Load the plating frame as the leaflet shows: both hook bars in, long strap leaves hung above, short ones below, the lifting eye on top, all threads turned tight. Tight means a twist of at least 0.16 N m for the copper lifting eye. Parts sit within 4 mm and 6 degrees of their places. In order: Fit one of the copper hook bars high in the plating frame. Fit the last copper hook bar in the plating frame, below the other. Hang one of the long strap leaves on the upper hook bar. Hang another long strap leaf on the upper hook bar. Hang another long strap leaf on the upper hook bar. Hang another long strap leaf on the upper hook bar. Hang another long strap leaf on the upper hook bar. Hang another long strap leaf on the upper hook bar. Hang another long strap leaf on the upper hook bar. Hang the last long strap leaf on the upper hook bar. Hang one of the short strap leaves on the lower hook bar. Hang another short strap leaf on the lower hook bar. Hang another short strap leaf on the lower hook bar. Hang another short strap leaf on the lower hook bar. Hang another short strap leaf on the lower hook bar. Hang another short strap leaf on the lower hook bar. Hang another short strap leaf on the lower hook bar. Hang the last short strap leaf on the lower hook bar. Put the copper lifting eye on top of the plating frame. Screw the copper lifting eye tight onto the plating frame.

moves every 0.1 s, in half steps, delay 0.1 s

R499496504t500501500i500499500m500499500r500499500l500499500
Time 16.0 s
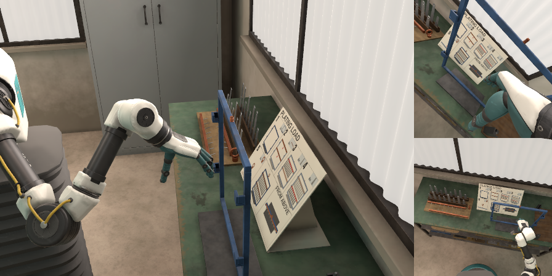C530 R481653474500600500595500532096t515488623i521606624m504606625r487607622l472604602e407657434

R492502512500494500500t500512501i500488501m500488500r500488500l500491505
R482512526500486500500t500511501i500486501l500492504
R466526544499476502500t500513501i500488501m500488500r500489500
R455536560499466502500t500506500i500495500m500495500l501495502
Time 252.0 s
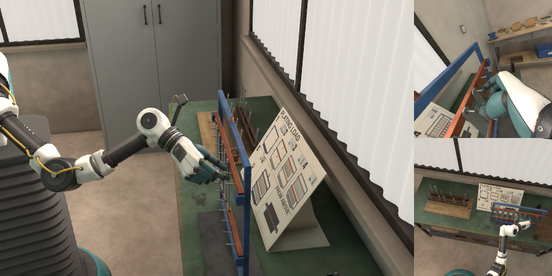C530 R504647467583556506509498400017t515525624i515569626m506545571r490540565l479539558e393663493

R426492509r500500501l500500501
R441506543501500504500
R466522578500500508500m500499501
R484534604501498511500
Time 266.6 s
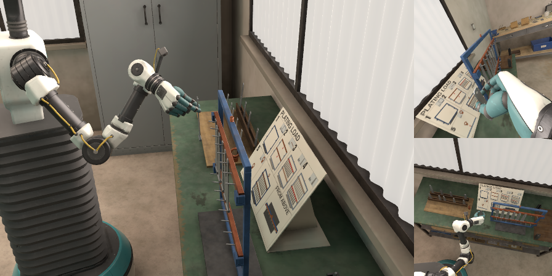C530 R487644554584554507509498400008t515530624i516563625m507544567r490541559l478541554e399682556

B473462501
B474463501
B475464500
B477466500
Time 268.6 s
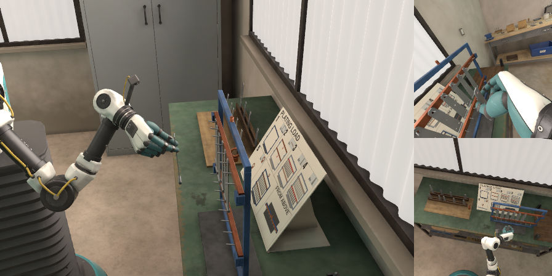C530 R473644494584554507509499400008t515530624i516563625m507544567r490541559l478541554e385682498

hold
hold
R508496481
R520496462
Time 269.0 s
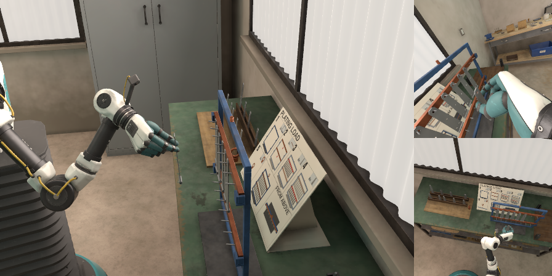C530 R473644494584554507509499400008t515530624i516563625m507544567r490541559l478541554e385682498

R535496439
R543496425499500502500
R548496416
R547496414
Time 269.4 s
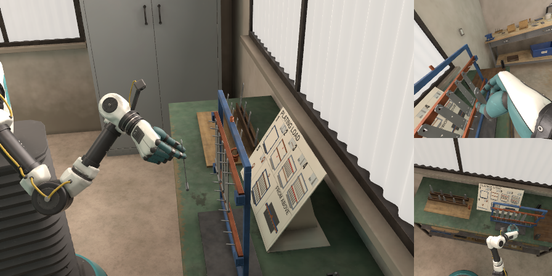C530 R478644486584555507509498400008t515530624i516563625m507544567r490541559l478541554e385676484

R546496416
R548494416500500500500
R547494418
R548496423
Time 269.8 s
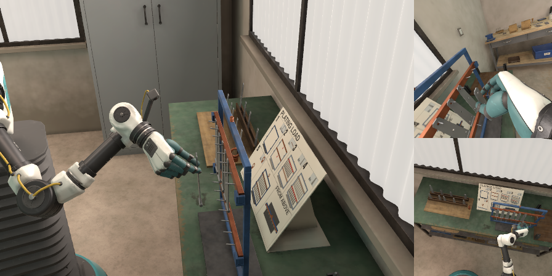C530 R489644467583556507509498400008t515530624i516563625m507544567r490541559l478541554e384666470

R546500445500500500500
R544502471
R531502493
R516500503
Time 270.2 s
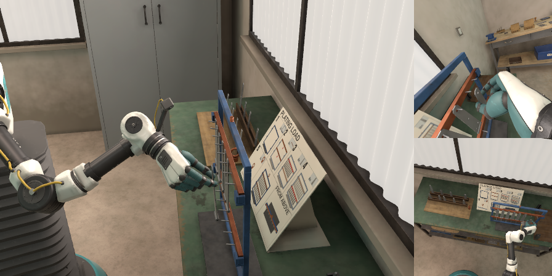C530 R498645455583556507510499400008t515530624i516563625m507544567r490541559l478541554e388662470

hold
hold
Rt502506499i500495499
hold
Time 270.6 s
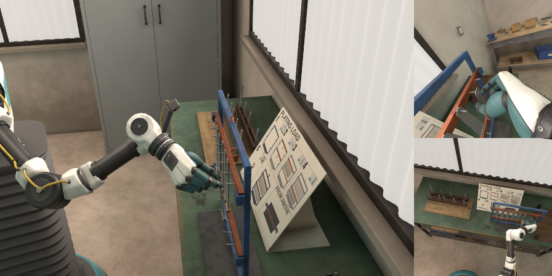C530 R501646455583556507510499400008t515530624i516563625m507544567r490541559l478541554e390662473

hold
hold
hold
R502496501
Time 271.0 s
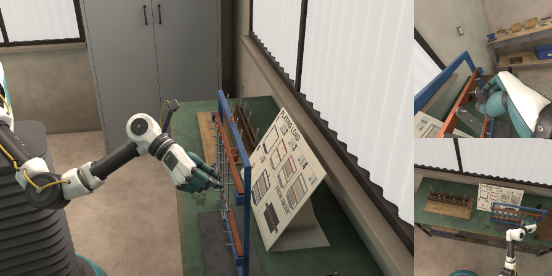C530 R501646455583556507510499400008t516530624i515563626m507544567r490541559l478541554e390662473

R508496502500502500500
R511498503
R513498506
R511498503
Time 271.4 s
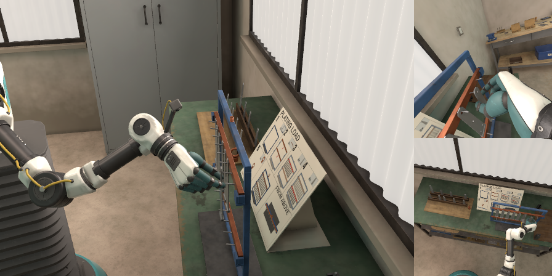C530 R503646455583556507509499400008t516530624i515563626m507544567r490541559l478541554e392663476

R510498503
R506498502t500505499i501494499
hold
hold
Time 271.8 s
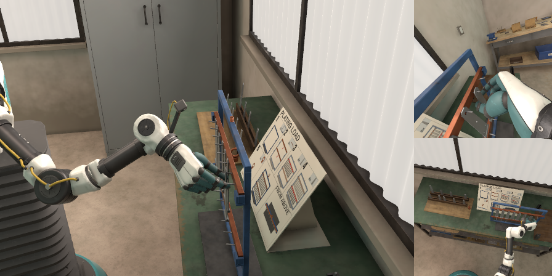C530 R505646456583556507509499400008t516530624i515563626m507544567r490541559l478541554e394663479

hold
hold
hold
R496494501
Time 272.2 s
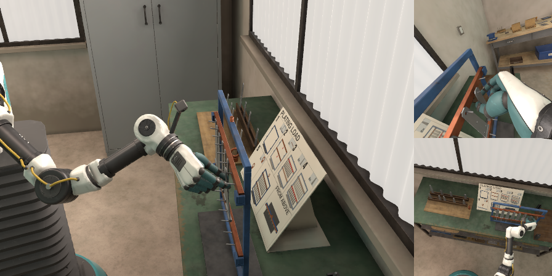C530 R505647456583556506509499400008t515530624i515563626m507544567r490541559l478541554e394663479

hold
hold
R506500500
R516502503
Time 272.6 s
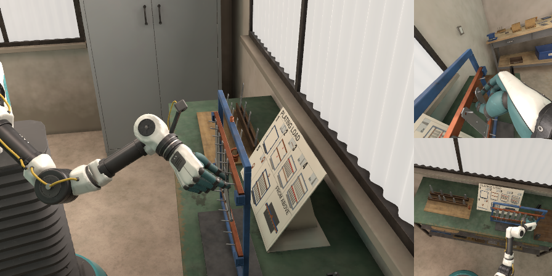C530 R505646456583556506509499400008t515530624i515563626m507544567r490541559l478541554e394663479

R513502504
hold
hold
hold
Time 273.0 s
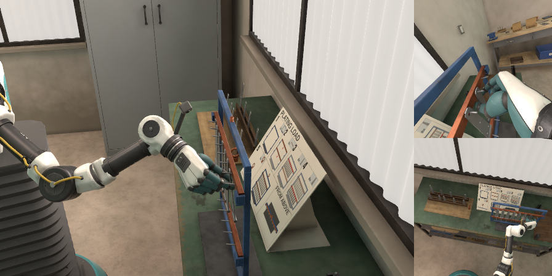C530 R508648456583556507509499400008t515530624i515563626m507544567r490541559l478541554e396662482

hold
Rt500504499i501495499
Rt500501500i500498500
Rt500499500i500501500
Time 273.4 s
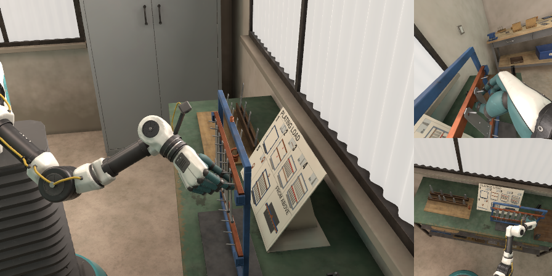C530 R508647456583556506509499400008t515530624i515563626m507544567r490541559l478541554e396662482

R498496501t500497500i499503500
Rt501495500i500505500
Rt501494500i500506499m500499503r500500502l500500502
Rt500497500i500504499m500499505r500498503l500500503
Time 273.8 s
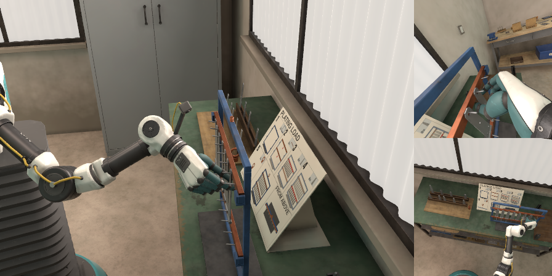C530 R508647456583556506509499400013t515527624i515566626m507544567r490541559l478541554e396662482

Rm500500505r500498503
R493494502m499500504r500499503
R477492499i500499500l500500502
R455490497m500500502r500500502
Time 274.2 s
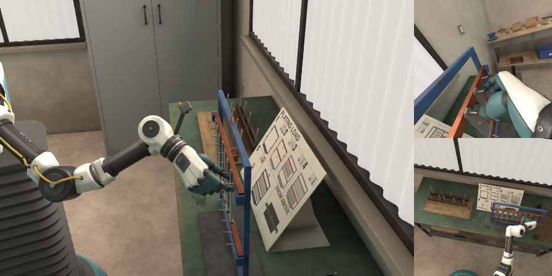C530 R508647456583556507509499400018t515524624i515570625m507543572r490539563l478540557e396662482

R434488497r500500502
R424490509499500502500r500501502l501499501
R442504541498500506500
R464522577500498508500
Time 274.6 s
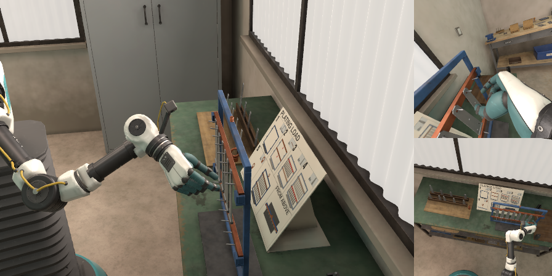C530 R497646455583556506508498400017t515524624i515569625m507543574r490540565l478540559e387662469

R484536604499498510500
R487538613499500510500
R488540616499500510500
R485540612499500510500
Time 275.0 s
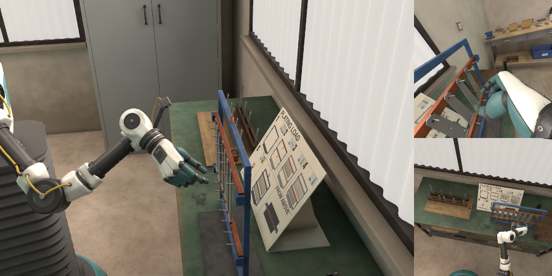C530 R492653472579561506509498400017t515524624i515569625m507543574r490540566l479540559e388672481

R484540610499500510500
R484538610499500510500
R486538611500500508500
R486540611500500508500
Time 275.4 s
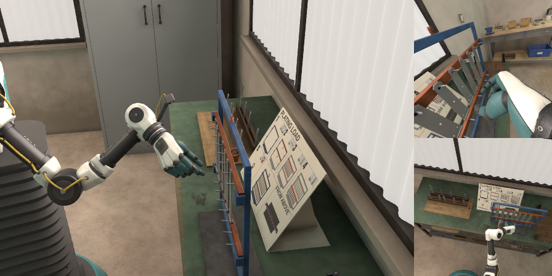C530 R489661494575566505509498400017t515524624i515569625m507543574r490540566l479540559e389681505

R486540611499500510500
R486538611499500510500
R486538609499500510500
R485538604500500508500
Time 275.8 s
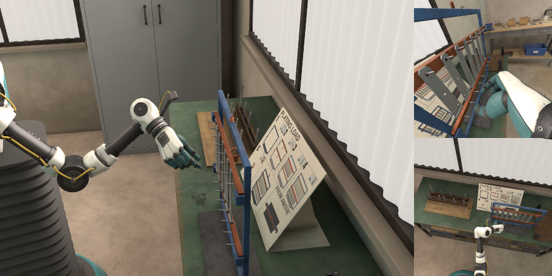C530 R487669513571570505509498400017t515524624i515569625m507543574r490540566l479540559e387684527

R487528584500500506500
R490520560499500504500
R495508530499500502500
R497502511
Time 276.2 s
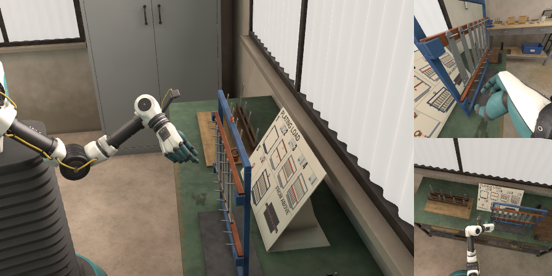C530 R485676532567574504508498400017t515524624i515569625m507543574r490540566l479540559e383683541

hold
hold
hold
hold
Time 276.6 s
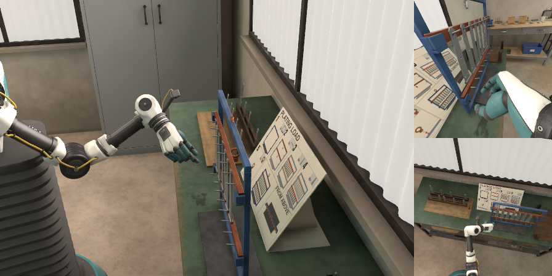C530 R485677533567574504508498400017t515524624i515569625m507543574r490540566l479540559e383683542

B502503500
B505508500
B509513500
B512519500
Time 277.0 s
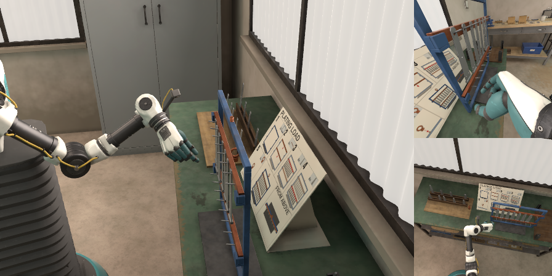C530 R485677535567574504508498400017t515524624i515569625m507543574r490540566l479540559e383683544

B516524500
B520529500
B523534500
B525539500
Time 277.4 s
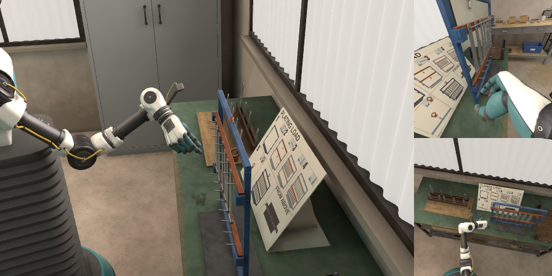C530 R488677549567574504508498400017t515524624i515569625m507543574r490540566l479540559e386683556

B529544500
B531547500
B533550500
B536554500
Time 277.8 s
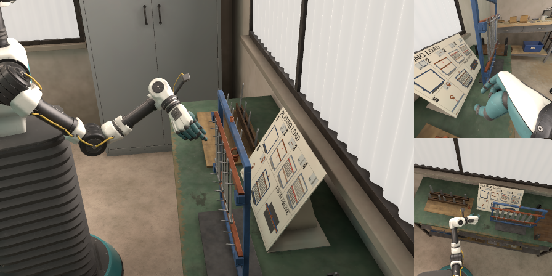C530 R492677571567574504509498400017t515524624i515569625m507543574r490540566l479540559e390683577

B537556500
B539559501
B540560501
B541561500
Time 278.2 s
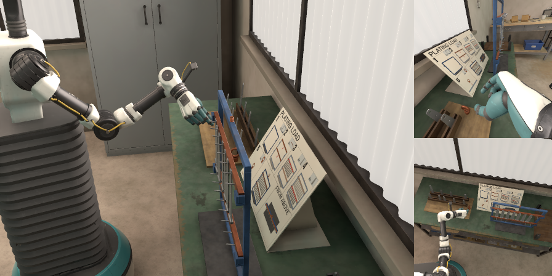C530 R498677600567574504509498400017t515524624i515569625m507543574r490540566l479540559e396683605

B541562500
B541562500
B540561500
B540561500
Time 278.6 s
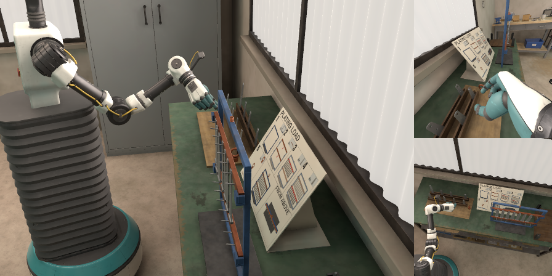C530 R504677627567574504509498400017t515524624i515569625m507543574r490540566l479540559e402683636

B539560500
B539559500
B537556500
B535553500
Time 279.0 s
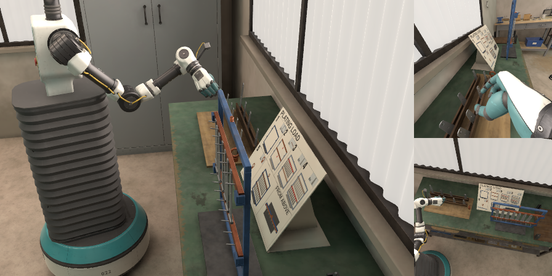C530 R511677661567574504509498400017t515524624i515569625m507543574r490540566l479540559e408683666

B533549500
B530545500
B527541500
B525538501
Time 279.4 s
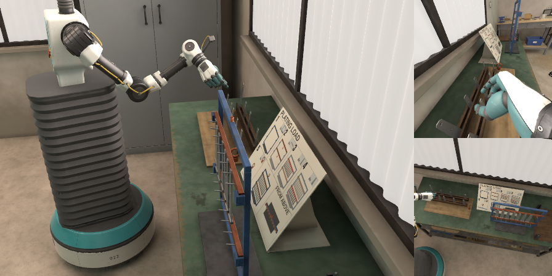C530 R516677685567575504509498400017t515524624i515569625m507543574r490540566l479540559e414683690

B522533501
B518528500
B515522500
B511517500
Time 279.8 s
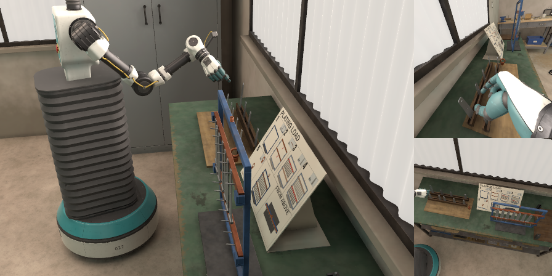C530 R519677701567575504509498400017t515524624i515569625m507543574r490540566l479540559e417683708

B507511500
B504506500
hold
hold
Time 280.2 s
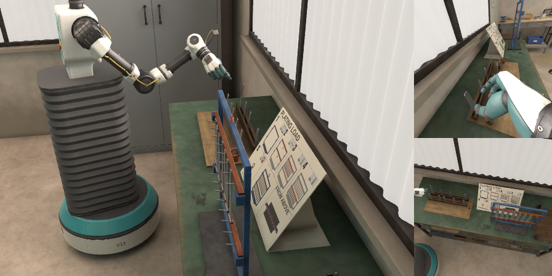C530 R520677706567574504509498400017t515524624i515569625m507543574r490540566l479540559e418683714

hold
hold
hold
R512514493t500496500i500504500
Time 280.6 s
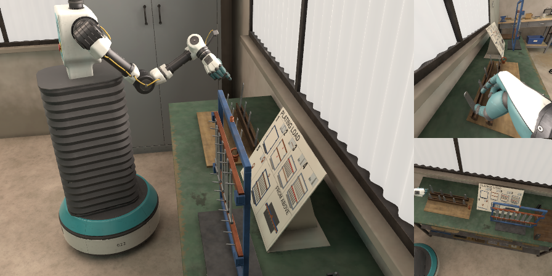C530 R520677705567575504509498400017t515524624i515569625m507543574r490540566l479540559e418683714

R529532486
R549554481t500497500
R558562486
R554560493
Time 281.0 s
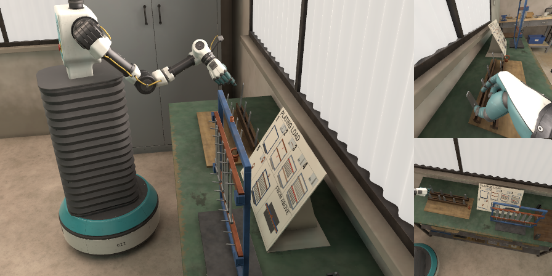C530 R527685703566575504509498400023t515520624i515573625m507543574r490540566l479540559e420682711

R542546500
R524526503
R510508503
R501500502
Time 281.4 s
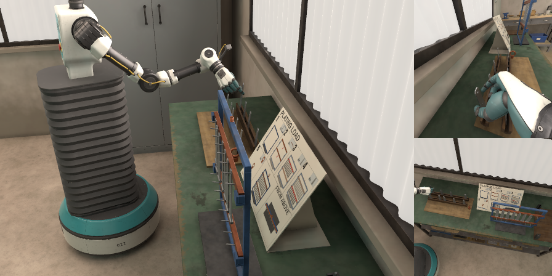C530 R535694702566575504509498400023t515520624i515573625m507543574r490540566l479540559e425679709

hold
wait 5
Rt500512500i500489500
R495494503
Rt500502500i500497500
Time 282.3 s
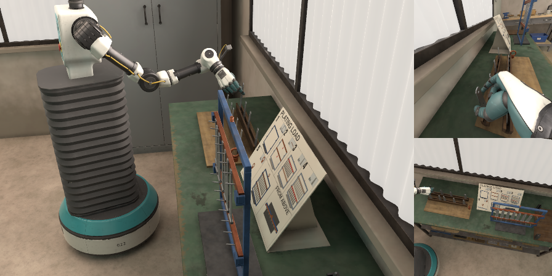C530 R535694703567574504509498400022t515521624i515573625m507543574r490540566l479540559e425679710

Rt500506499i500495499m500500499r500500498l500500499
Rm500500497r500500497l500500497
Rr500500497
Rt501505499i501495499m500500497r500500497
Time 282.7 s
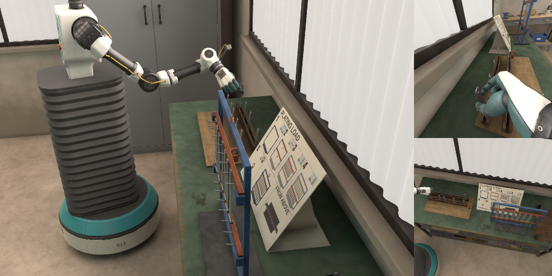C530 R535693703567574504509498400008t515530624i515564625m507543573r490540565l479540558e425679710

Rt501506499m500500497r500500497l500501498
Rm500500497l500501498
Rm500500497r500501498
hold
R494496500
R485494500
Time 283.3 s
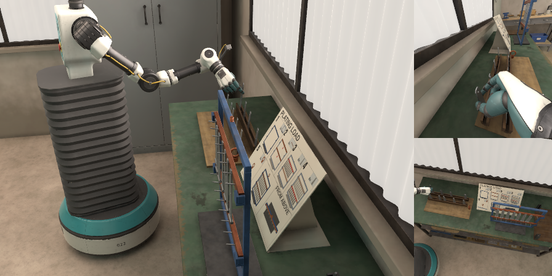C530 R535693703567574504509498400008t515531625i515564625m507544567r490541560l478541554e425679710

R482484499
R485468500
R489444501501500498500
R489420501
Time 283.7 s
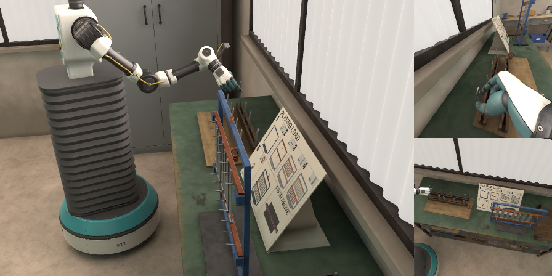C530 R533691702567575504509498400008t515531625i515564625m507544567r490541560l478541554e423680710

R478404498
R464396494
R452400477499500496500
R449408453501500490500
